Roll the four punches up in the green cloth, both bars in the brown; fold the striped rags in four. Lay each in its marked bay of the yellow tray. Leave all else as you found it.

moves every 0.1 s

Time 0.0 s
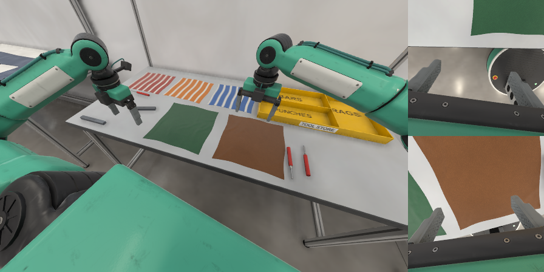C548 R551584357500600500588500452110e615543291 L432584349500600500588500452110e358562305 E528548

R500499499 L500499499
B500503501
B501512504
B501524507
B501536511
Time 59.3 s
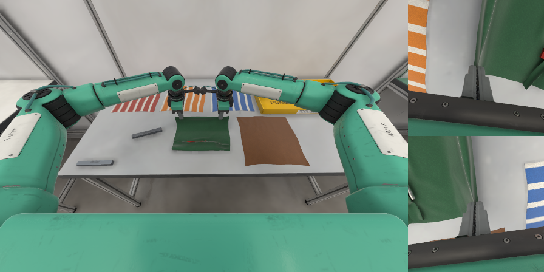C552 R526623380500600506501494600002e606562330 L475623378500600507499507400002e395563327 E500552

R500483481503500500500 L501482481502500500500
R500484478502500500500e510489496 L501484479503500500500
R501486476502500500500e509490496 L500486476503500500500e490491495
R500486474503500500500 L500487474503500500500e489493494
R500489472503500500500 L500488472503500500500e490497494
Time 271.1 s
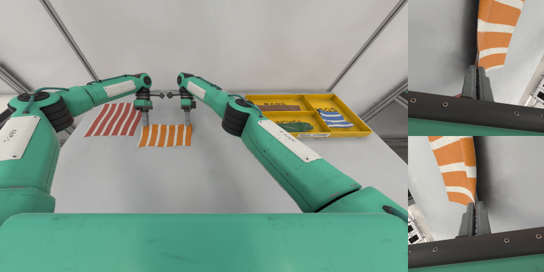C552 R483631374500577436500564577003e532575330 L429632372500577436500436423003e391565324 E500552

hold
hold
R502500498499500500505 L500499501500500500506
R502499500500500500509e465492487 L500499502500500500509
R501497499e483494493 L500499502
R503496499502500500500e505499502 L501498503501500500500
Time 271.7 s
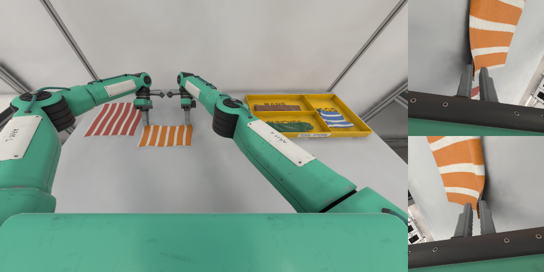C552 R483631375500577436500564577012e524572327 L429632373500577436500436423012e393565325 E500552

R504496501504500500500 L502496504503500501500
R503495502506500500500 L502494504506500501500
R502492503510500500500 L501491505511500500500
R501489503514500501503 L500489506514500500503
R501488499515503501500 L501488507514503500500
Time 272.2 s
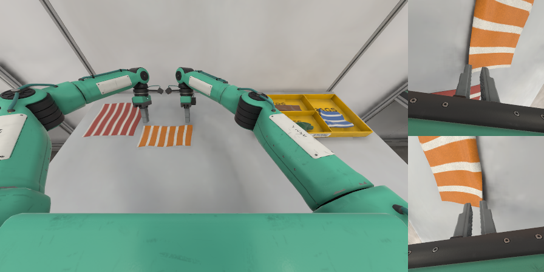C552 R483628378500587451501549587015e543571334 L429628377499587451499451413015e388561322 E500552

R499489494513508500504 L503489508513507499500e493489496
R497492489510512500500 L505493508511510499500e498492499
R495495484508514501500 L505495508509513498504e502494502
R494496481506515501500 L506497506507515498500
R494497480505516500504 L508497505505515498500
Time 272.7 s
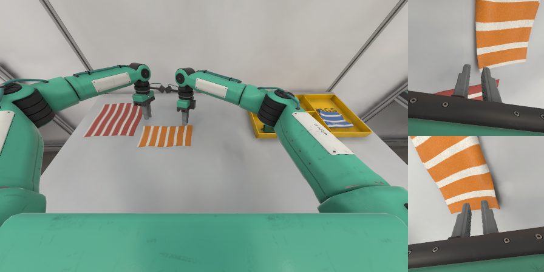C552 R480625371491594469523533592021e562572337 L432626381493594467477467409019e385557321 E500552

R493497481505516500500 L509497504505515498500
R492497481504516500500 L509497503505515498504
R492498482504516499500 L509497502504515498500
R491498483504516499504 L510498502503516497500
R491498484503516499500 L511498501503516497500
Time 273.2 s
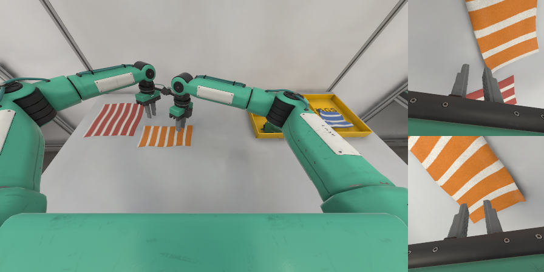C552 R475625362484597481551524583025e570573337 L436626383490597477449475418023e386556322 E500552

R490499484503516499500 L511498499503516498504
R490499484503516499500e499496501 L512498498503516497500
R490498485503516498504 L512498498503516497500e502497502
R490497487503516498500 L511498497503516497500
R489498488503516498500 L512498496502516496505
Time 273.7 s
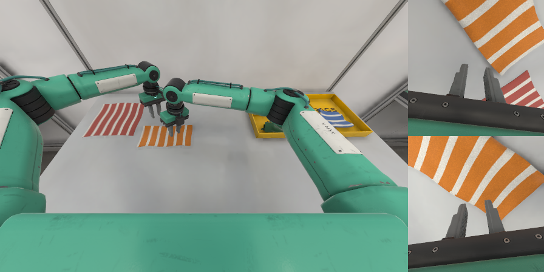C552 R469624354484598492575518564029e569570337 L442625383490598485425483436031e386555322 E500552

R489499489503516497500 L512498495501515496500
R489498490503516497504 L512499494502515496500
R490498490503516497500 L512499493502516496500
R491499491503517497500 L511498493501516496504
R490499492503516497500 L511498492501516496500
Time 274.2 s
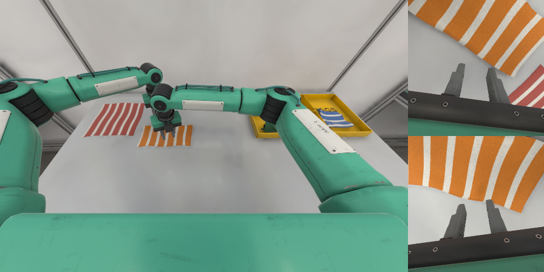C552 R463624349489599502592509538033e562569338 L449624379494599490408490462036e385556321 E500552

R490499493502516497505 L511499491501516496500
R490499493502516497500 L511500490500516496500e501500501
R491500494502516497500 L510500490500516496504
R492501495502516496500 L510501489500516496500
R493504495501515496500e482496498 L509504489500515497500
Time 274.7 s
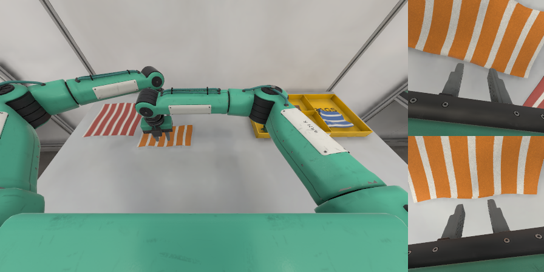C552 R457624347498600508600502508038e552567337 L454625374499600491400498492040e383556320 E500552

R495509497501511498500e487501498 L506509492500511498500
R498514498501506499503 L504514495500506498500
R500514499 L503514497
R501511499 L501511499
R501505499 L500505499
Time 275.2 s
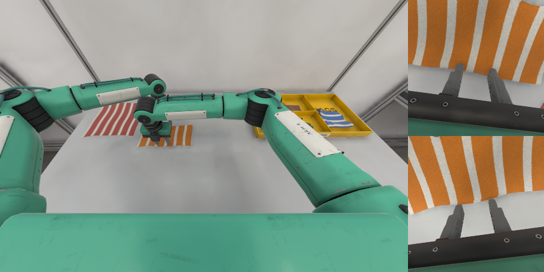C552 R456631346500600509600500500041e548569336 L455632373500600491400500500040e383560320 E500552

hold
hold
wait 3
R500502500 L502502500
R500504501 L502504500
R500506502 L502506500
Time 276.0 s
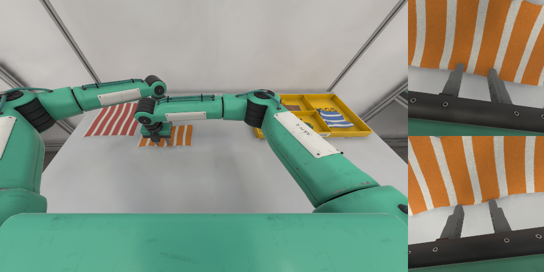C552 R456632347500600509600500500041e548570336 L455633373500600491400500500040e383561320 E500552

R500506503 L502505501
R500505502 L501504500
R500505501 L501504500
R501505500 L501504499
R501504500 L501503499
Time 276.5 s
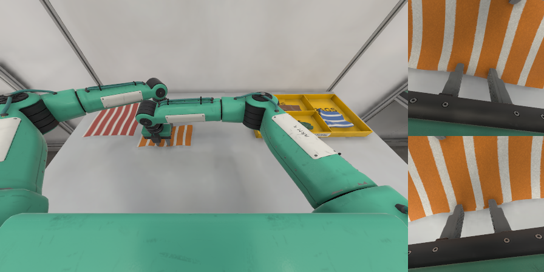C552 R456636348500600509600500500041e548572335 L456636373500600491400500500040e384563320 E500552

R501503500 L501503499
R500503499 L501503499
R501502499500500500497
R501501499500500500509
hold
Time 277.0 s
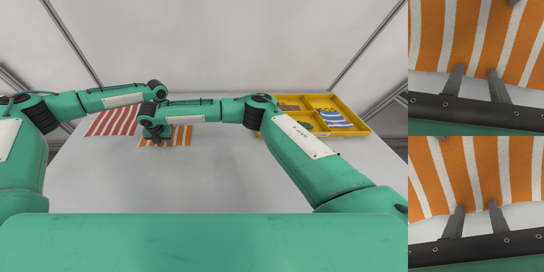C552 R456637348500600509600500500040e547573335 L456638373500600491400500500040e384563320 E500552

hold
hold
hold
R501501499500500500493 L501500499500500500493
hold
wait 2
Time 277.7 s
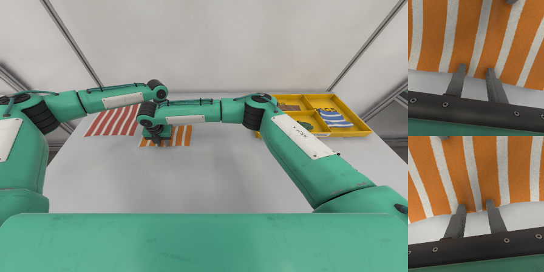C552 R456637348500600509600500500033e547573335 L456638373500600491400500500033e384563321 E500552

R501501499500501500495 L501500499500500500496
hold
hold
hold
R501501499500500500495 L501500499500500500494
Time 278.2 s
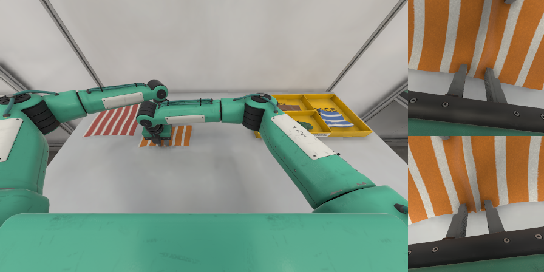C552 R456637348500600509600500500024e547573335 L456638373500600491400500500023e384563321 E500552

hold
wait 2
R501501499499500500494 L500500500500500500495
hold
L501500499
hold
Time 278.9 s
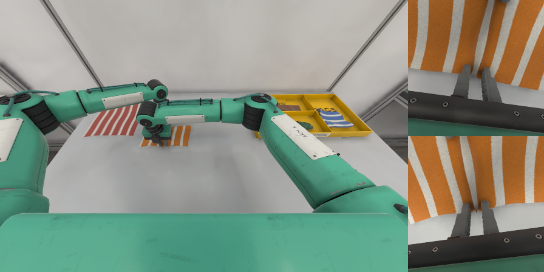C552 R455637348500600508600500500018e547573335 L456638373500600491400500500019e384563321 E500552

R501501499500500500495 L501500499500500500494
hold
hold
hold
R501501499500500500496 L500500500500500500496
hold
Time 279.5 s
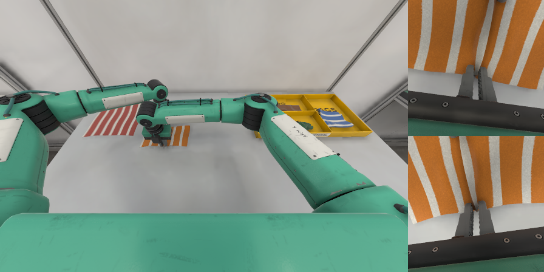C552 R455637348500600508600500500010e547573335 L456638373500600491400500500008e384563321 E500552

hold
hold
R501501499500500500497 L501500499500500500497
hold
L501500499500500500505
hold
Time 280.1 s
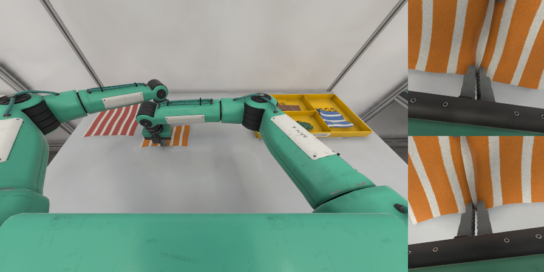C552 R455637348500600509600500500006e547573335 L456638373500600491400500500005e384563321 E500552

L500500499500500500495
hold
hold
hold
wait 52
R502496500 L501495500
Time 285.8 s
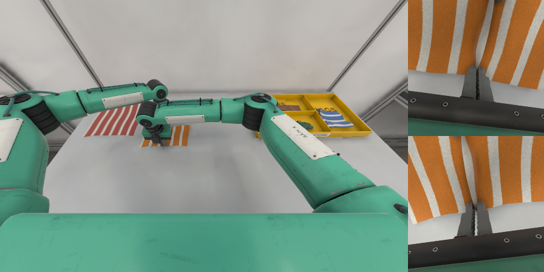C552 R455637348500600509600500500005e547573335 L456638373500600491400500500002e384563321 E500552

R502490499 L501490500e502493502
R501484499 L501484499500501500500
R501480499500501500500 L501480498
R501479499 L501478499
R501479499e500486502 L501479499
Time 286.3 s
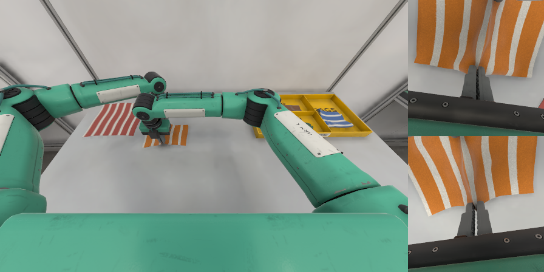C552 R456628348500600508600500499005e548569336 L456629373500600491400500501002e384559320 E500552

R501478499e500485502 L501478499500501500500
R501476499500501500500e500490501 L501476499
R501474499e500488501 L501474499
R501472499e499486501 L501472499
R501472499 L501472499
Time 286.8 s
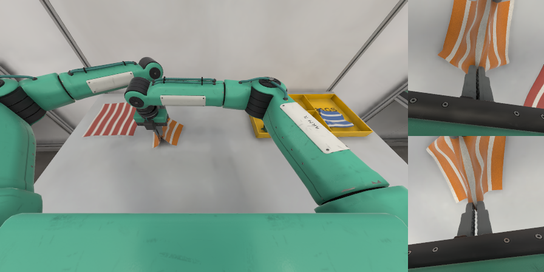C552 R456614348500600508600500498005e548561337 L456615373500600491400500502002e383553320 E500552

R502472498 L501471499
R507475498500496500500 L503474498500496500500
R514477497500491500500 L505477497500491500500e504488502
R520483496500487500500 L507483495500487501500
R522487497500485500500 L508488495500485501500
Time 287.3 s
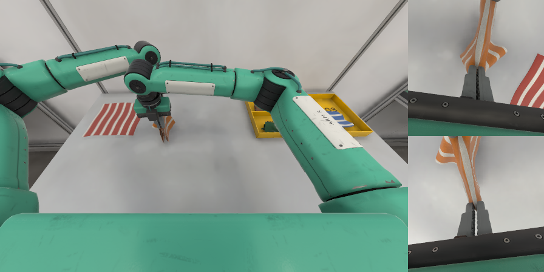C552 R462602347499600508599500513005e553555338 L458603372501600491401499487002e383546319 E500552

R523491497500484500500 L508491494500484500500
R523494497500483500500e524497502 L507493493500483500500
R522495497500483500500e524498501 L507495493500483500500
R522496498500483500500e523499500 L508495493500483500500
R523497499500483500500 L508496492500483500500
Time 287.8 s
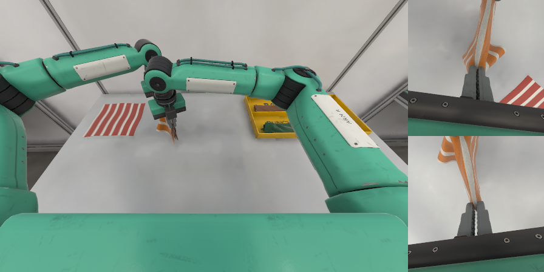C552 R474600346496600508590500544005e567554339 L461601369503600492410499456002e383545319 E500552

R523496499500483500500 L508496492500483500500
R522496499500484500500 L509497491500483500500
R521497500500484499500 L509496490500483500500
R521497500500483499500 L509496490500483500500
R521497500500483500500 L509497490500483500500
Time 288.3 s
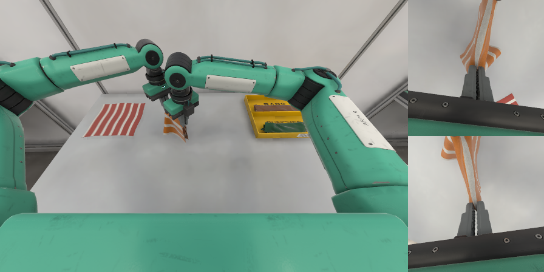C552 R486598347494600506571500571005e579555338 L466599364506600494430500429002e382544319 E500552

R521497501500483500500 L510497490500484500500e502497501
R520496502500483500500 L511496489500484500500e504495502
R519496501500484500500 L511496489500483500500e502497501
R519496502500484500500 L511496488500483500500e504496502
R519497503500483499500 L512497488499483500500
